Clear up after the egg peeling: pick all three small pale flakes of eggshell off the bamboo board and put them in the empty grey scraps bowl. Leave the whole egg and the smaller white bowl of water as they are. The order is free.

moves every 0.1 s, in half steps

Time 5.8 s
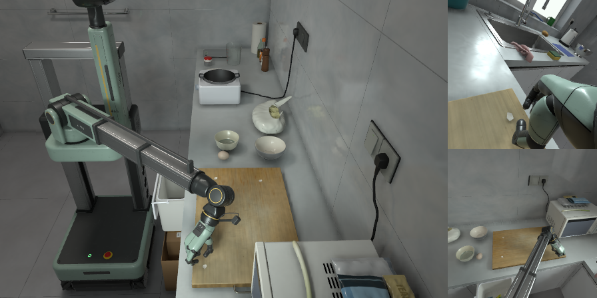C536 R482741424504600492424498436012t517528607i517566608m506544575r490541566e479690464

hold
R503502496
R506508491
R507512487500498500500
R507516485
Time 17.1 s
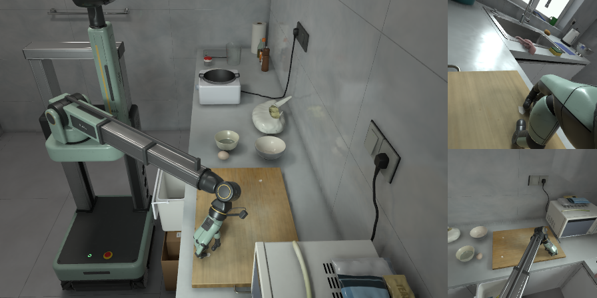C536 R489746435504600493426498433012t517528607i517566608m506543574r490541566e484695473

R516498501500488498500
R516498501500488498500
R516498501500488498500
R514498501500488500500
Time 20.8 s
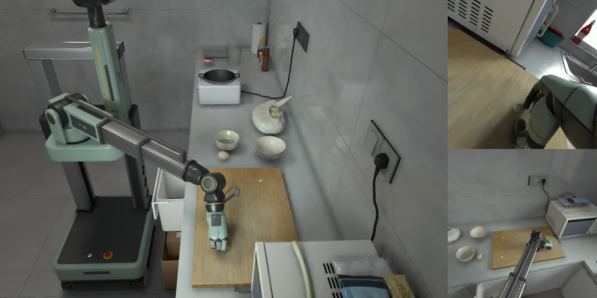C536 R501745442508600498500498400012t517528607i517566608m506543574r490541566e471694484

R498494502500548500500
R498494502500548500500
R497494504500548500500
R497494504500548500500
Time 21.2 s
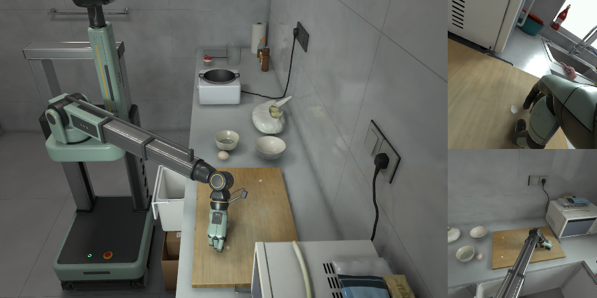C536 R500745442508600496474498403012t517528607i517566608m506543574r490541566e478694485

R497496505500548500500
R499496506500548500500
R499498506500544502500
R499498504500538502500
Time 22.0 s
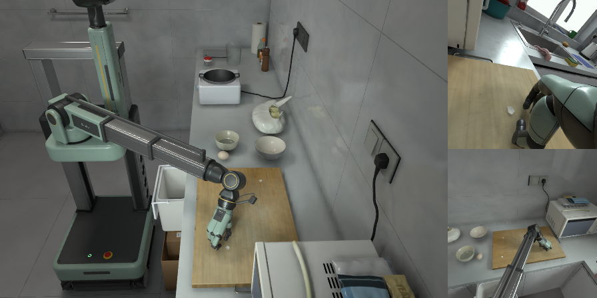C536 R500744443506600493442498419012t517528607i517566608m506543574r490541566e488693484

hold
hold
R503500495502494500500
R506500491502486500500
R511500486502478500500
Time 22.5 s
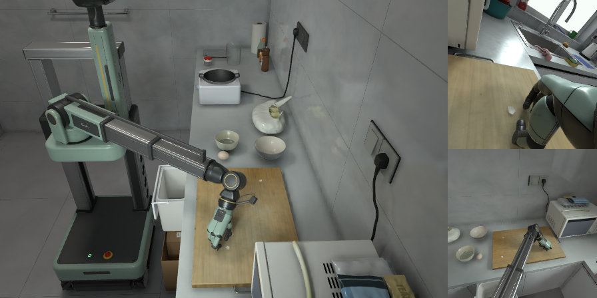C536 R501744443506600494444498417012t517528607i517566608m506543574r490541566e488694484

R511502486500472498500
R512502484500470498500
R509504486500470498500
R509504486502474498500
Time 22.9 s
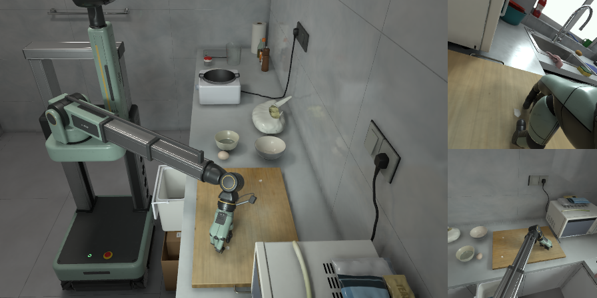C536 R503745441507600495457499410012t517528607i517566608m506543574r490541566e486694483

R506504489500478498500
R504504493
R501504496500492500500
R500502498500496500500
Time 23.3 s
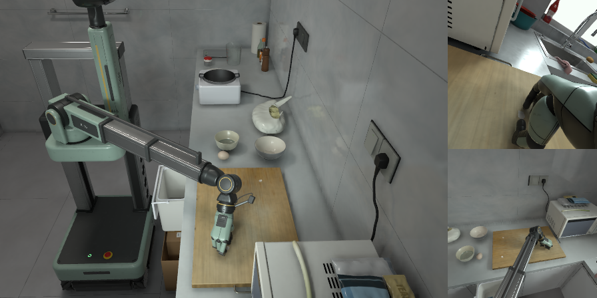C536 R504746439508600496465499406012t517528607i517566608m506543574r490541566e484695482

hold
hold
hold
Rt500503500i500496500
R498500498t500505500i500495500
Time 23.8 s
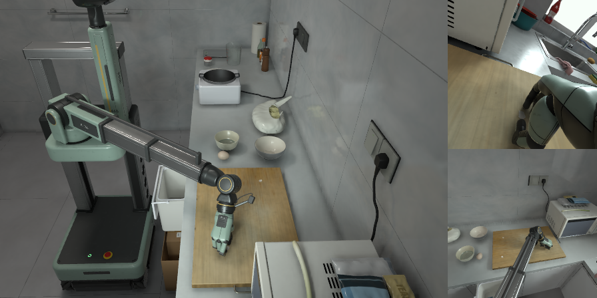C536 R504746439508600496466499406011t517529606i517565608m506543574r490541566e484695482

hold
Ri500495500
Ri500495500
Rt500501500i500495500
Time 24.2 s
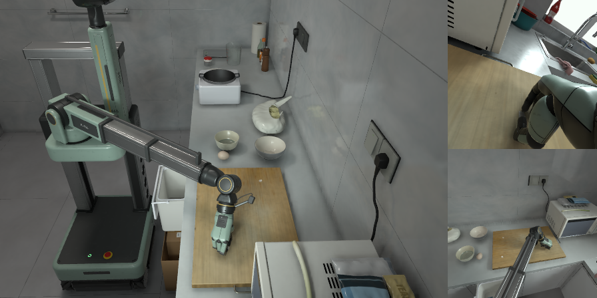C536 R504746439508600496466499406003t517533606i518559608m506543574r490541566e484695481

Rt500502500i500495500
Rt500500499i500499499r500500499
Ri500499499m500500498r500500498
Rm500500497r500500497
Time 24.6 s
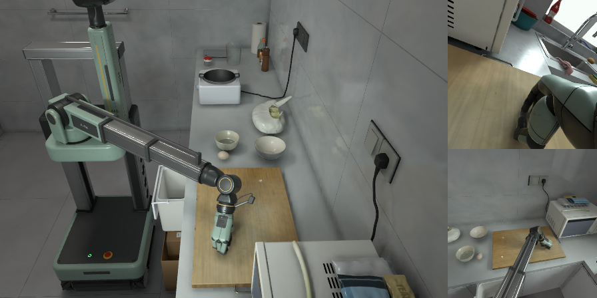C536 R504746439508600496466499406002t517533606i518557607m506543574r490541565e484695481

Rt500502500i500498500m500500497r500500497
Rm500500498
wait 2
R498498500
R498494500
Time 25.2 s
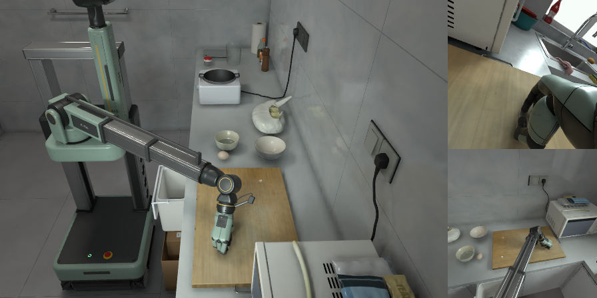C536 R504746439508600496466499406002t517534606i518557608m506544570r490541562e484695481

R498488500
R498480500
R498472500
R498468500
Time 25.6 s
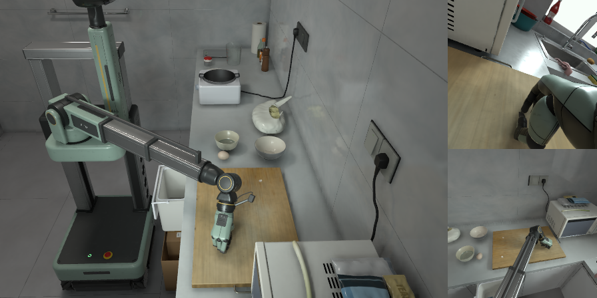C536 R504744439508600496466499406002t517534606i518557608m506544570r490541562e484693482

R498468500
R498470500
R498478498
hold
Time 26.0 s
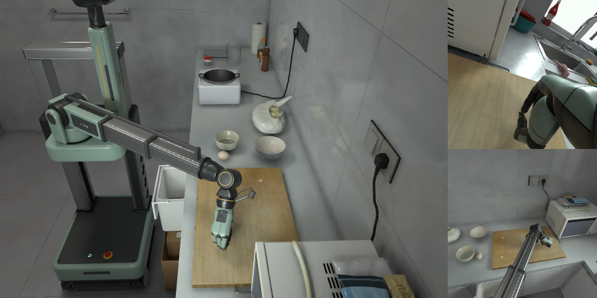C536 R504740439508600496466499406002t517534606i518557608m506544570r490541562e484689482

R498492498
hold
hold
hold
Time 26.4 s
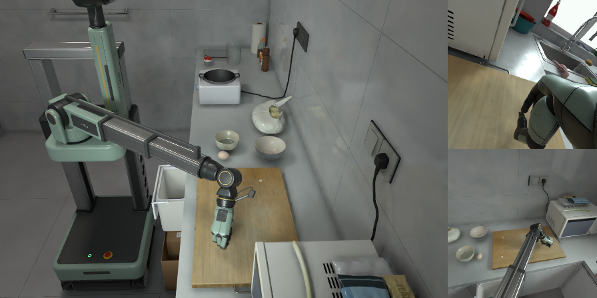C536 R504739439508600496466499406002t517534606i518557608m506544570r490541562e484688481

R506486520499496496500
R516472542495494493500
R529460578493488486500
R535456604490484481500
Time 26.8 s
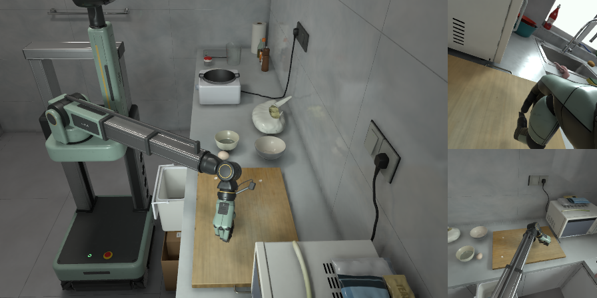C536 R507735446512599494470498405002t517534606i518557608m506544570r490541562e484686487

R544460622487478475500
R546464630486476470500
R548470633485476466500
R546476632485476462500
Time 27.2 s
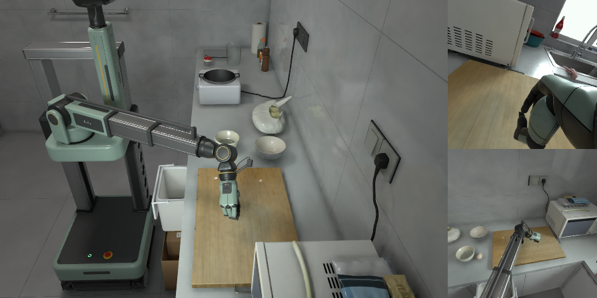C536 R515730466528595489481494402002t517534606i518557608m506544570r490541562e480684507

R544482630486476460500
R545486628486474460500
R545490628486474460500
R545492628486474458500
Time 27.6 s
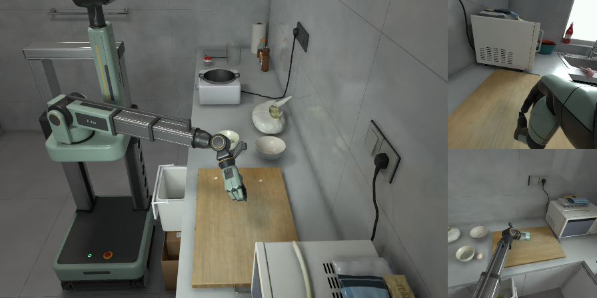C536 R523728486548587487493489401002t517534606i518557608m506543570r490541562e474687526

R545494628488476459500
R547494628488476459500
R548496631490476459500
R548498633492474461500
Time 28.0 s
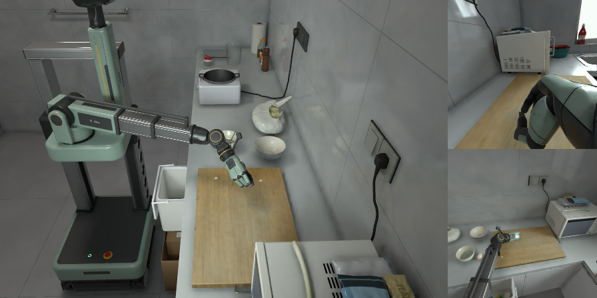C536 R531726506567573489502483401002t517534606i518557608m506543570r490541562e470694542

R550498633493474464500
R550500633495476466500
R552500633498476471500
R554502634499478477500t501502499i500498499m500500499r500500499
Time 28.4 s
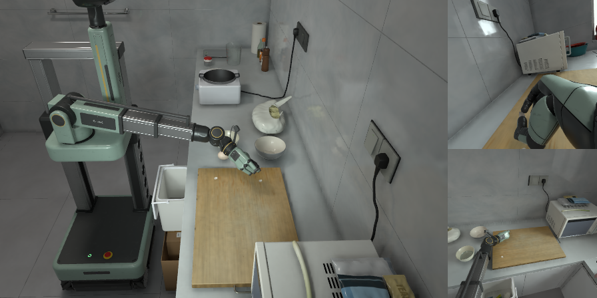C536 R540726527580560496512479403001t517534606i518557608m506543570r490541562e469701556

R554502634499478485500
R556500634500480492500
R554500632500480498500
R556502632502480500500
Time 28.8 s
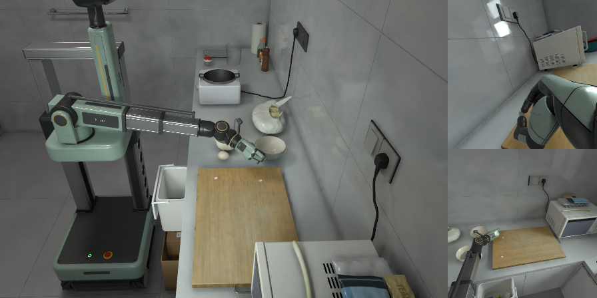C536 R549726548582557505521478405001t518534606i518557608m506543569r490541562e474704570

R556502632502480502500
R556502632503480505500
R550502623500482508500
R545502608500484510500
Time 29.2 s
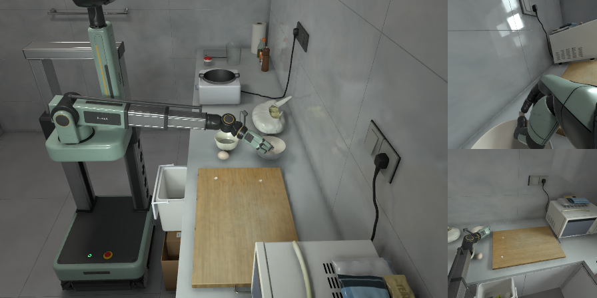C536 R558727569580559513531479407001t518534606i518557608m506543569r490541562e481703584

R534502583498488510500
R524500560
R513498535497496504500
hold
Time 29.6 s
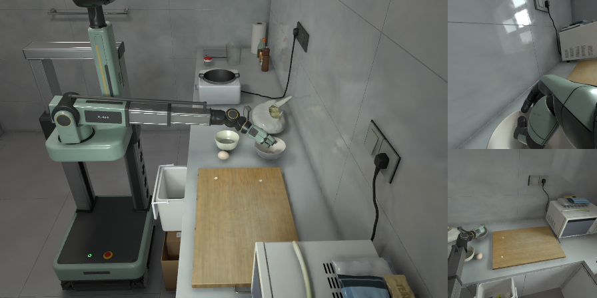C536 R562728579577562516535479409001t518534606i518557608m506543569r490541562e486702592

R501498506500498500500
hold
R498498498
hold
hold
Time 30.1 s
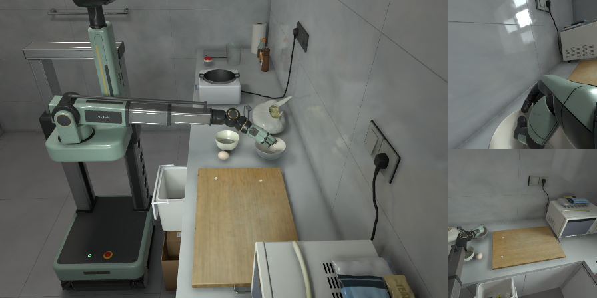C536 R562728579577562516536479409001t518534606i518557608m506543569r490541562e486702592

hold
hold
R499496496
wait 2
R502510500499500506500
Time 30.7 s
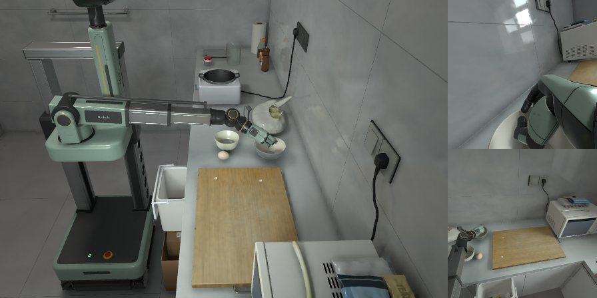C536 R562728579577562516536479409001t518534606i518557608m506543569r490541562e486702592

R505526503497500514500
R509542506493500523500
R509550506491498531500
R505550503493498533500
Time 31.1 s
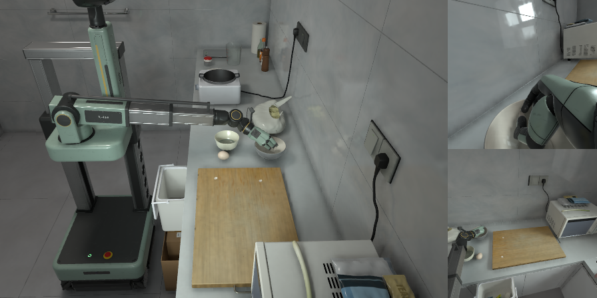C536 R563735580569571514538481410001t518534606i518557608m506543569r490541562e489704593

R502544500494500529500
R500536498495500522500
R500528498497500516500
R500518498
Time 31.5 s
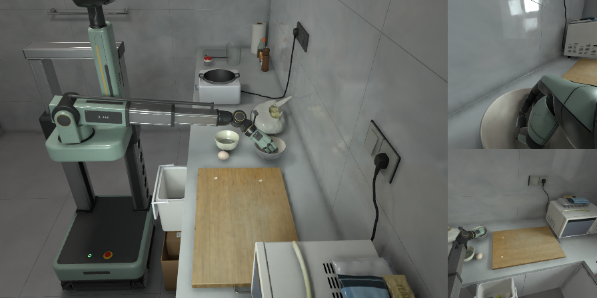C536 R563741580560579512541483410001t518534606i518557608m506543569r490541562e493705594

hold
R498502498
hold
hold
Rt500501500i500499499
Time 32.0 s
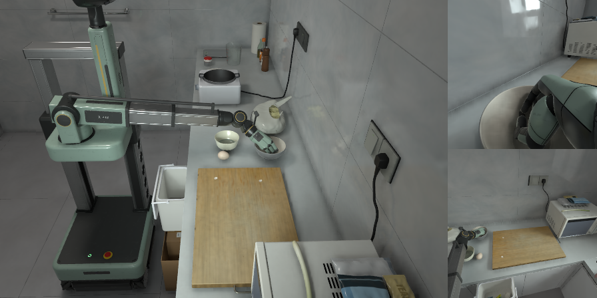C536 R563742580559580512541484410001t518534606i518557608m506543569r490541562e494705594

R498496498t501500500i500499500
Rt500499500i500501500
hold
Rt500498500i500502500
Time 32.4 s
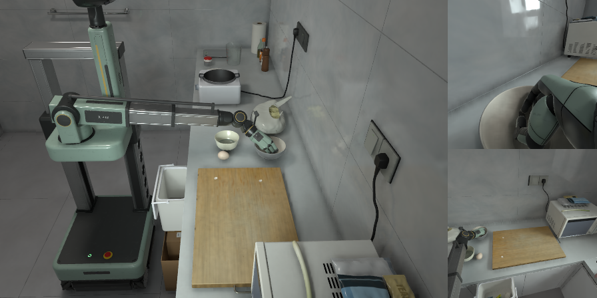C536 R563742580559580512541484410002t518533606i519557608m506543569r490541562e494705594

Rt500497500i499505500m500500501r500500501
R498496500t500494500i499508500m500500502r500500503
Rm500500502r500500503
Rt499498500m500500502r500500503
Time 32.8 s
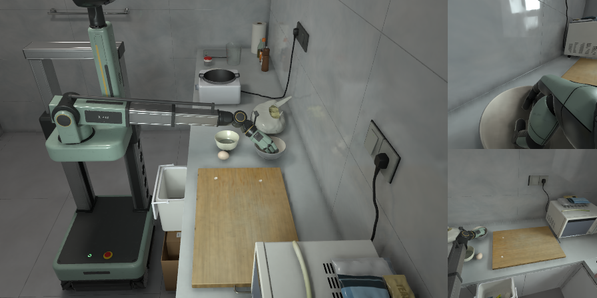C536 R563742580559580512541484410012t518528606i518564608m506543571r490541564e494705594

Rm500500503
hold
hold
hold
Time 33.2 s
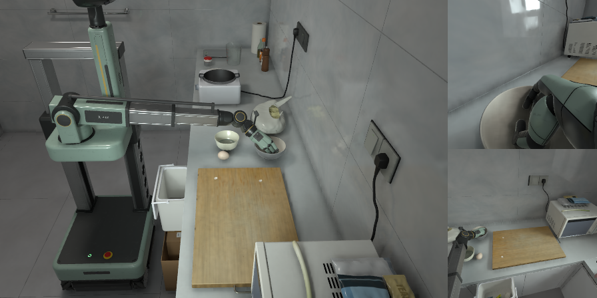C536 R563742580559580512541484410012t517528606i518566608m506543574r490541566e494705594

hold
hold
hold
hold
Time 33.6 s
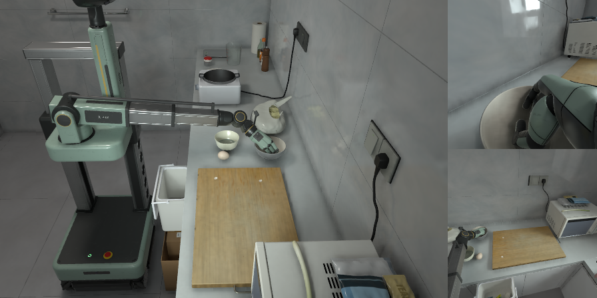C536 R563742580559580512541484410012t517528606i518566608m506543574r490541566e494705594

hold
hold
hold
hold
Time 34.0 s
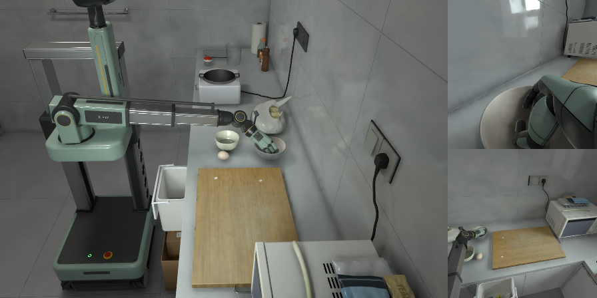C536 R563742580559580512541484410012t517528606i518566608m506543574r490541566e494705594

hold
hold
hold
hold
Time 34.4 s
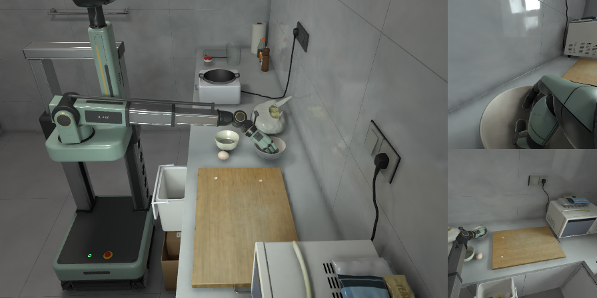C536 R563742580559580512541484410012t517528606i518566608m506543574r490541566e494705594

hold
hold
hold
hold
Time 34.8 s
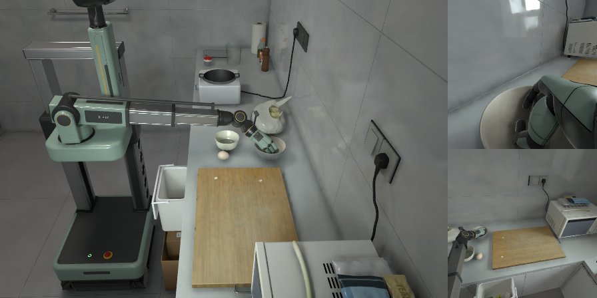C536 R563742580559580512541484410012t517528606i518566608m506543574r490541566e494705594

hold
hold
hold
hold
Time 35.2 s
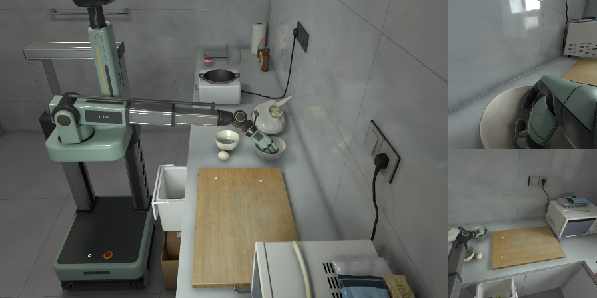C536 R563742580559580512541484410012t517528606i518566608m506543574r490541566e494705594

hold
hold
R497472495
R494446489
